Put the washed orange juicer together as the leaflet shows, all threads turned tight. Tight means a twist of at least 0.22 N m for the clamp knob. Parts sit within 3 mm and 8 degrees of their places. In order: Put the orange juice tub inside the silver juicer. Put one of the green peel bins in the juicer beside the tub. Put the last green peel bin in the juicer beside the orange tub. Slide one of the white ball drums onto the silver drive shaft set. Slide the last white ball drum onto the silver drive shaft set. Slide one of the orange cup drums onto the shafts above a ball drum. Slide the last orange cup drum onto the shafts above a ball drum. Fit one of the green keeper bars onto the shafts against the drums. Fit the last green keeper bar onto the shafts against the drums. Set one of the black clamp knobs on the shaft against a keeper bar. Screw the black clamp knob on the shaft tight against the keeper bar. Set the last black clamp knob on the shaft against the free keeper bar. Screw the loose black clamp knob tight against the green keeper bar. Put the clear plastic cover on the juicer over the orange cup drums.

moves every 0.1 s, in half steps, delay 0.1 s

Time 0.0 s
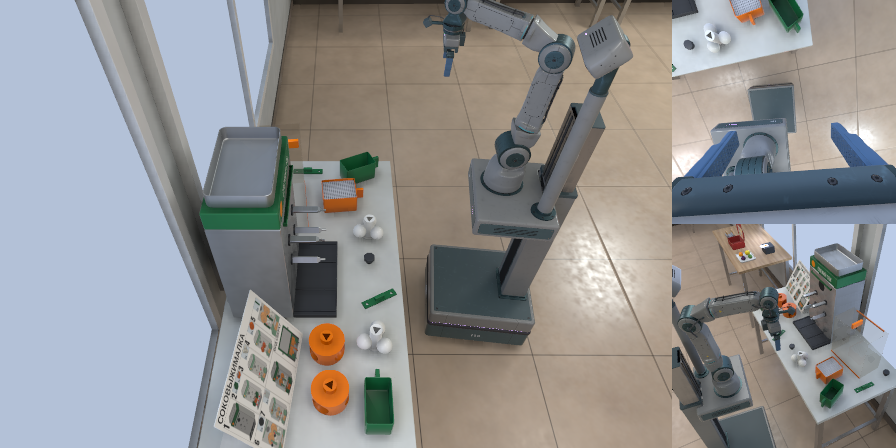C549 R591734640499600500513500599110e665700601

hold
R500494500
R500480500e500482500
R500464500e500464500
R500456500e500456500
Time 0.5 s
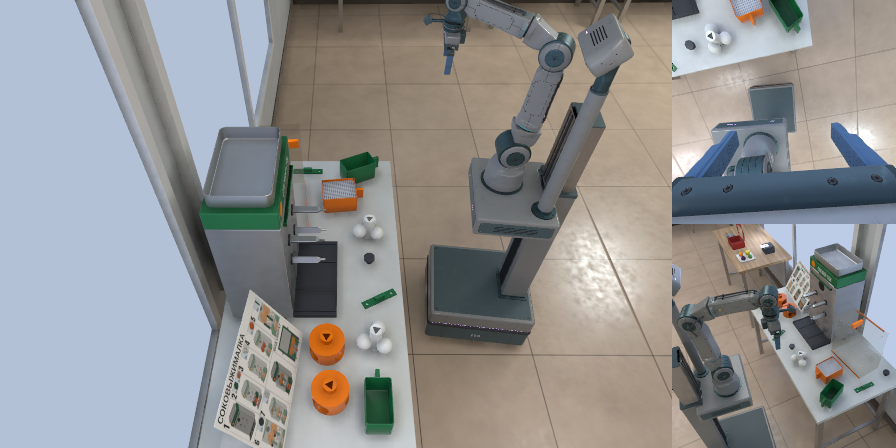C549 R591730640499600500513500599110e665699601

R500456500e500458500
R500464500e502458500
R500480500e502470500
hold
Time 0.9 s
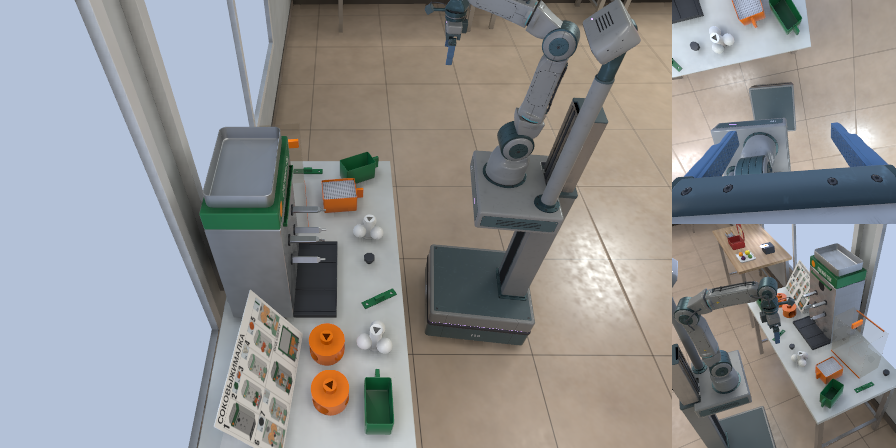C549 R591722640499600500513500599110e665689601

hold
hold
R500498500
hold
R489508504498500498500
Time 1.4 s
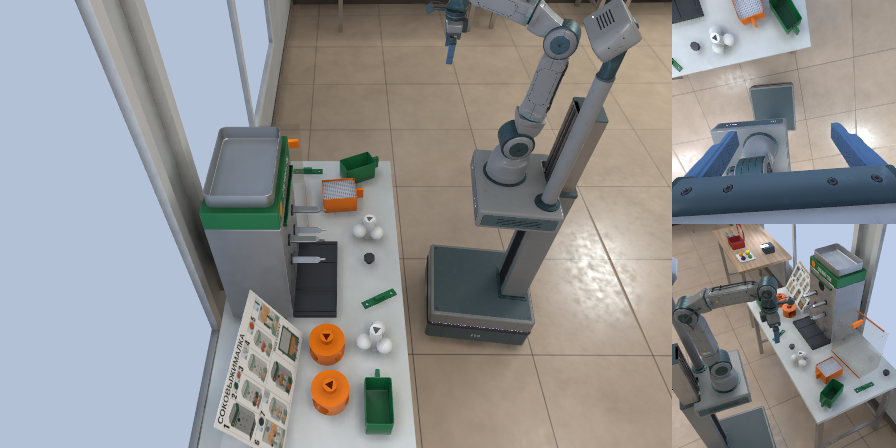C549 R591722640499600500513500599110e665688601

R471524509495498497500
R448540515493496493500
R430552518492496491460
R425568513493496493460
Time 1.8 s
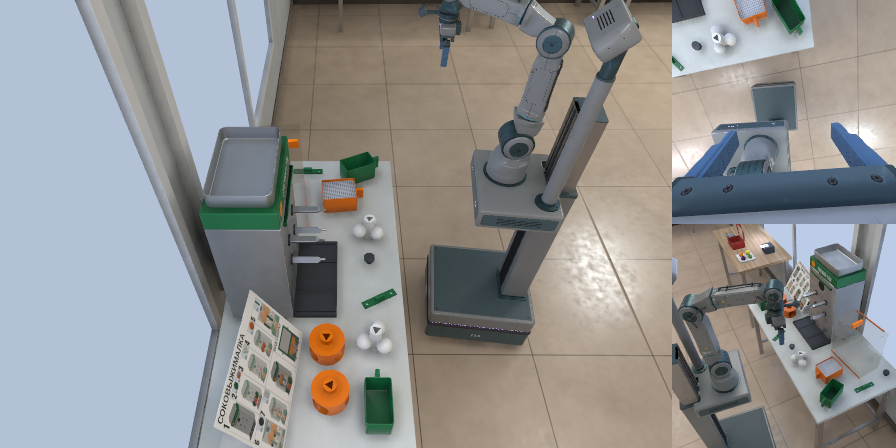C549 R585726642502600497512503599110e658687602

R434582503493494495460
R446590495493494497472
R450594490496496501500
R451598486499496504500
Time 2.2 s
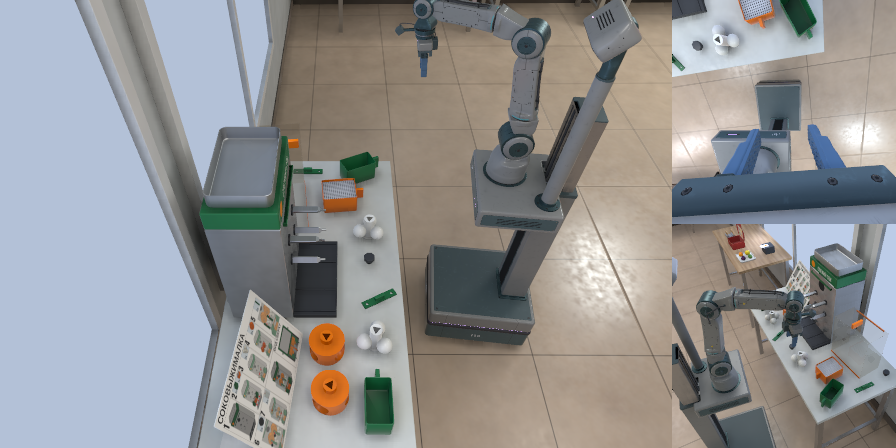C549 R571743643507599492508508599050e641689603

R455598483501496506500
R457598483503498508500
R454598481504498511500
R456600481502496512500
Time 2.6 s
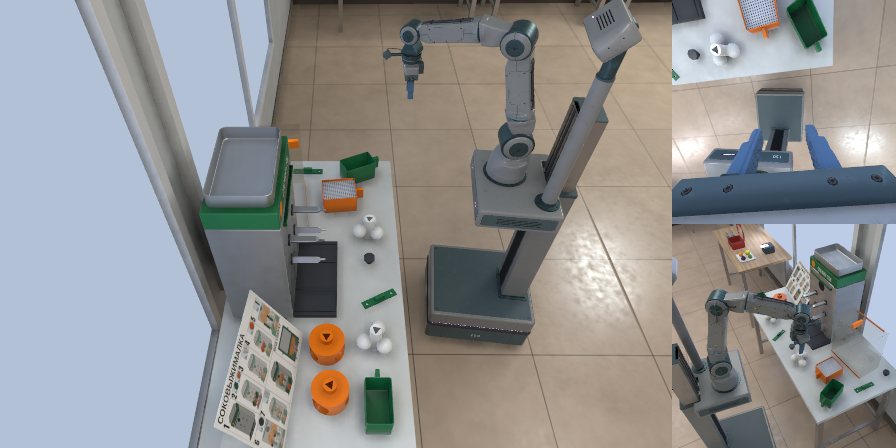C549 R560765640504600492505508600050e633690604

R458600481502496512500
R458600481504496511500
R460600478502496510500
R462600478501496508500
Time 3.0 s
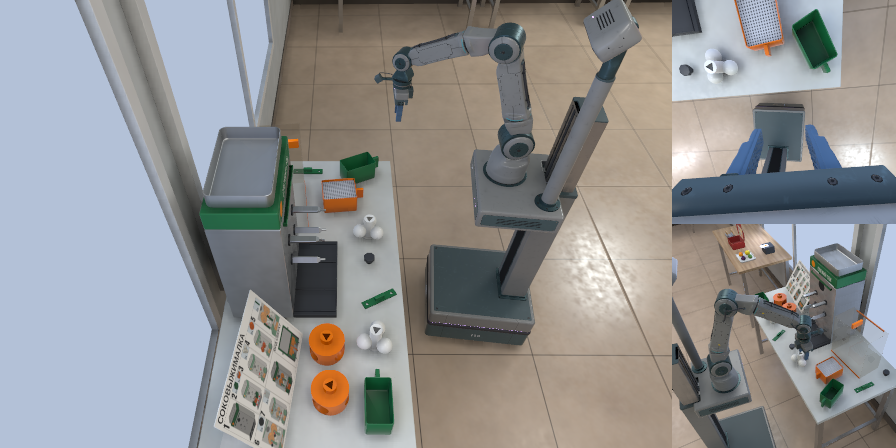C549 R550787636496600494502506600050e624693603

R462600480501496508500
R462600480501498508500
R462600478501498508500e433536497
R462600478501496508500
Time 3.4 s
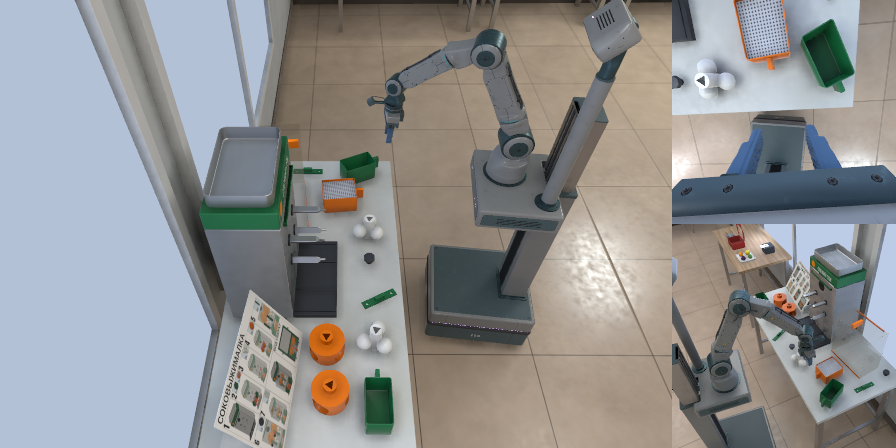C549 R542809632490599495499505600050e610699604

R462600478504496510500
R462600480504498513500
R460598478505498515500
R460598478505496517500
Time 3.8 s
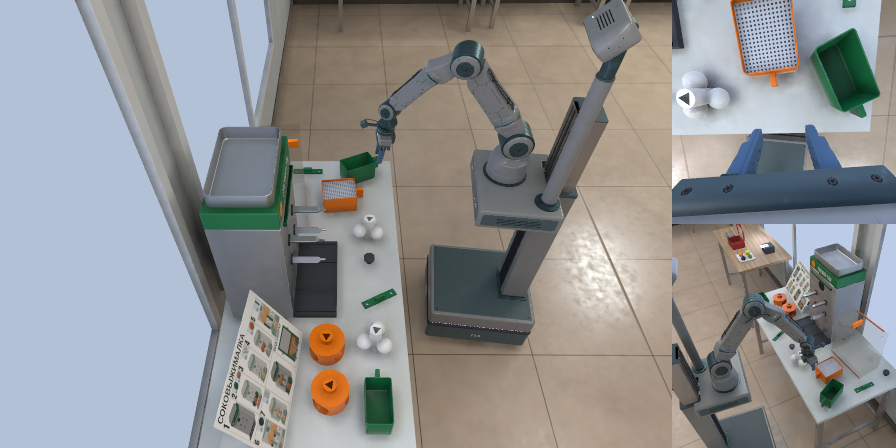C549 R533831627484599497496502600050e596708605

R460598478503496518500
R467586483502498512500
R475566486
R488540488498498500500
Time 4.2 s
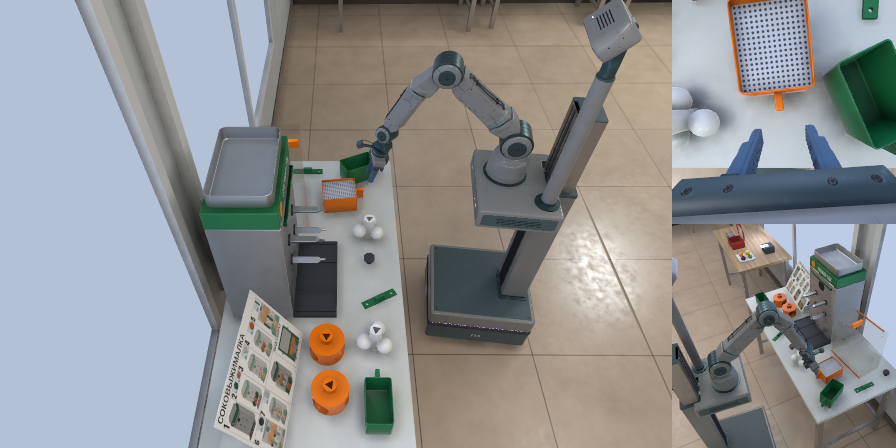C549 R525852623474596499494499600050e584721611

hold
R500500502
hold
hold
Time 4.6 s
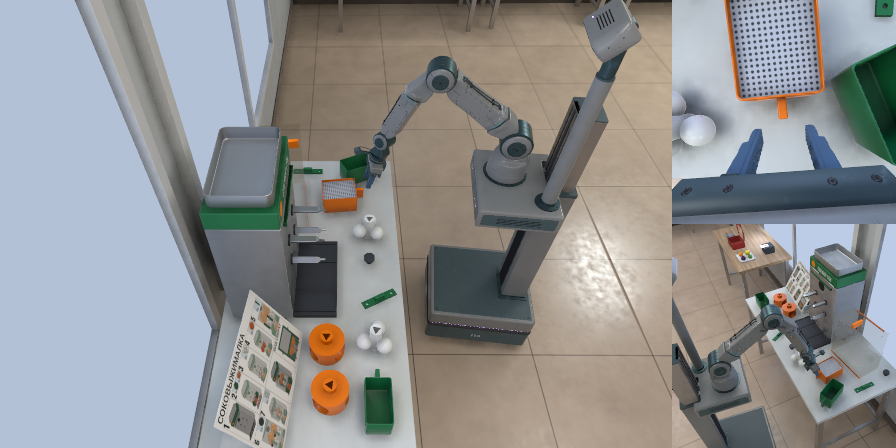C549 R523857622474596498493500600050e581725613

hold
R484518501
R469536497500498500500
R465546498500496500500
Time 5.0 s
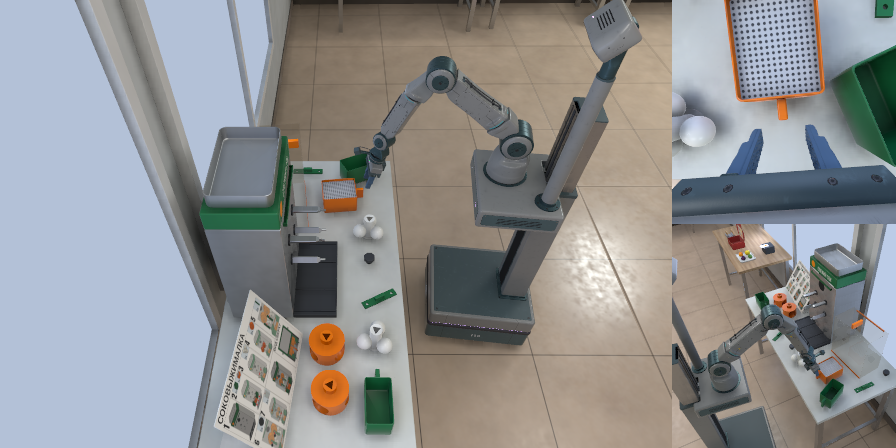C549 R522858622473596498493500600050e580726613

R471546499
R482546499
R489546498
R494538499
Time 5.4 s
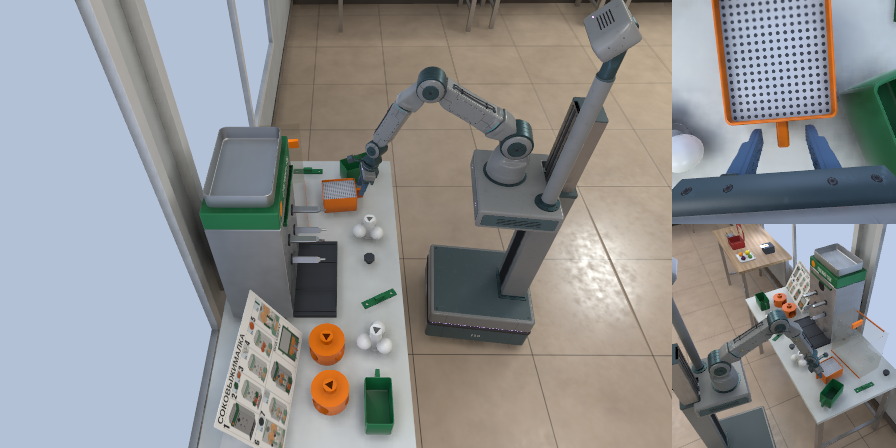C549 R516868621474596498491500600050e573736613

R496526501
R498518500
R498512500
R498508500
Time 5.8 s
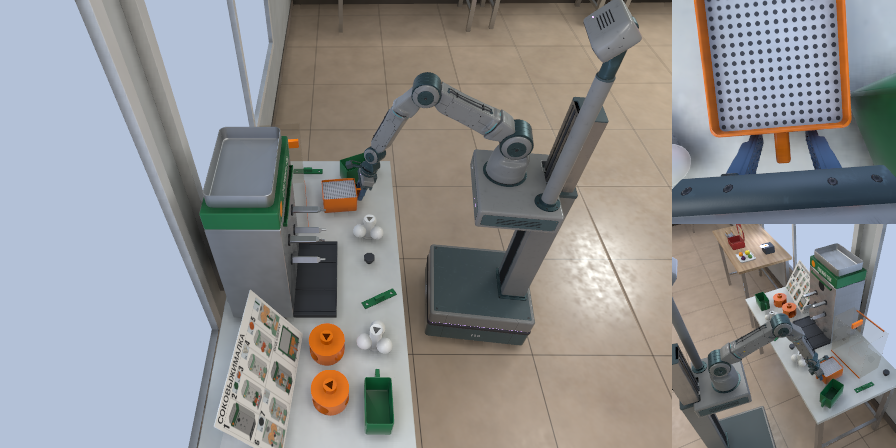C549 R515875621473596498491500600050e571741615

hold
hold
R500498498500498500460
R500498500500498500460
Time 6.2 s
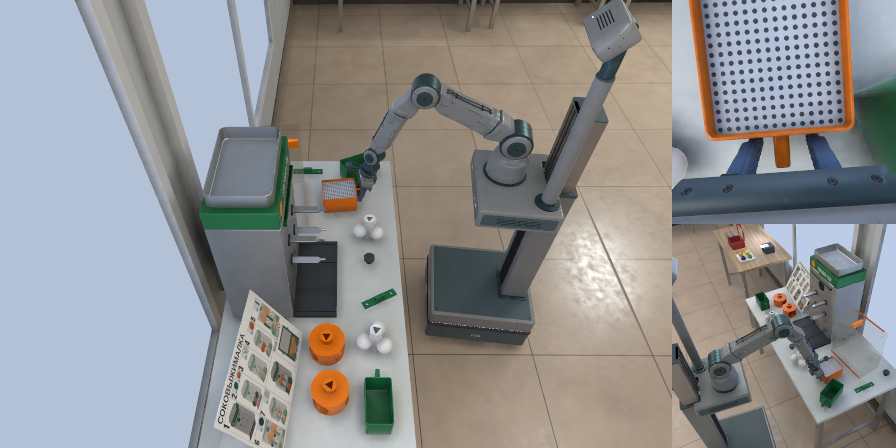C549 R514876621473596498491500600050e570742615

R500500500500500500470
hold
R500498500
R500486500
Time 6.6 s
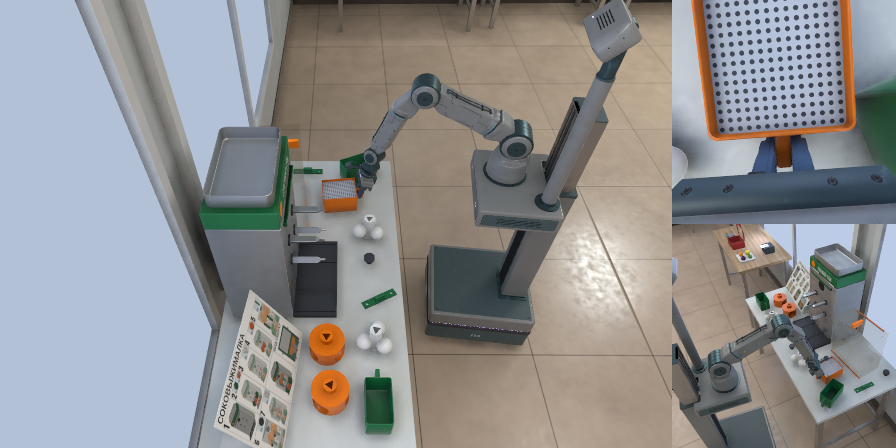C549 R514876621473596498491500600014e570742615

R500470500
R500462500
R500464500
R500476500
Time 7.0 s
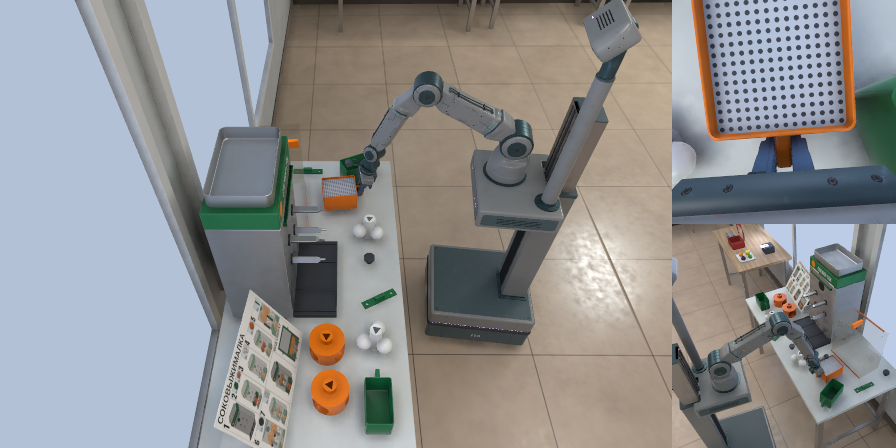C549 R514871621474597498491500600014e572739613

R500490500
hold
hold
R499480480498500502500
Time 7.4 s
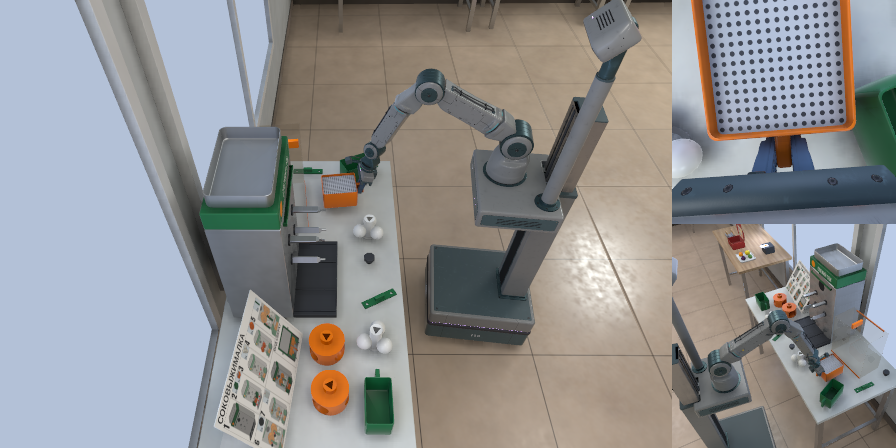C549 R514868621474597498491500600014e573736613

R497458458496502501500
R498446429493502497500
R497448409491504493500e515468422
R499452397493504495500e518472414
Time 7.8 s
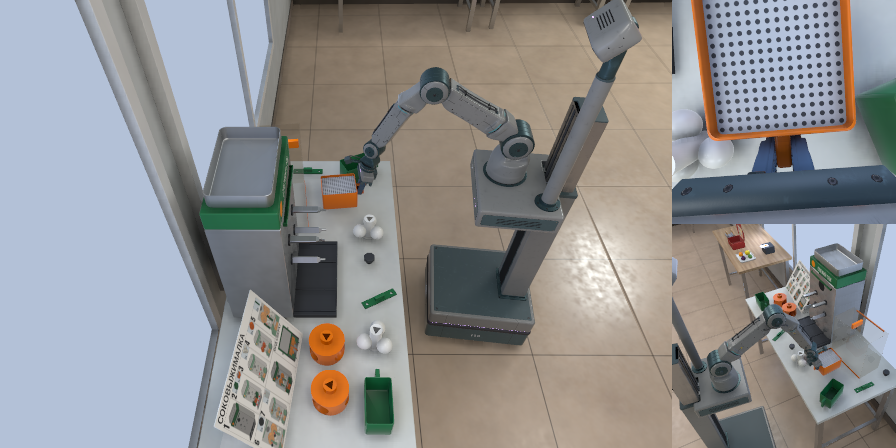C549 R514860610476597494492504600014e575731606

R500458392495502497500
R504472394498502498500
R504484392500502498500
R499494389500502498500
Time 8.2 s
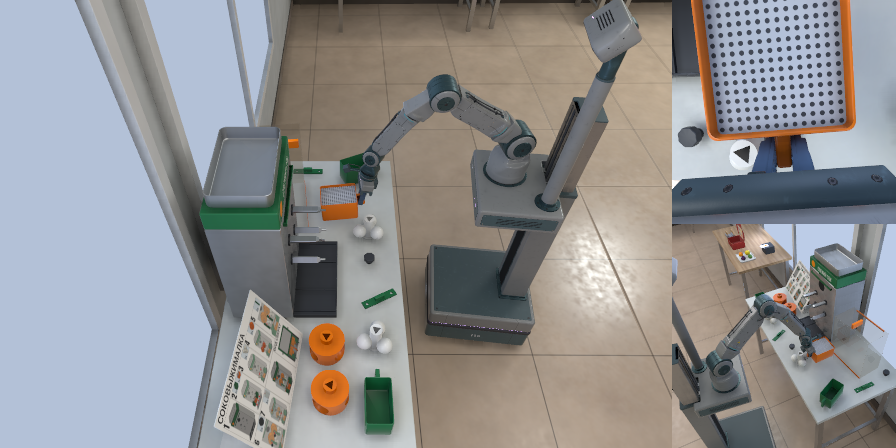C549 R514853587479597492495507600014e579726588

R495500387500502500500
R489504390502502500500
R482506392
R474514393503502504500
